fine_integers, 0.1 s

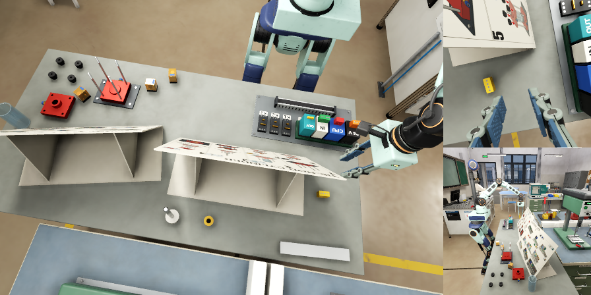R 560 152 128, 0 -13 -99, -100 -7 1, 38. Base. Camera 848 -194 778, -39 -1 -92, -16 98 5
55972,15246,12785,22241,-20793,1290,3797,0,0,0

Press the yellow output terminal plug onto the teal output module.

60138,14019,9981,22313,-20617,1623,3798,-7,-22,-1
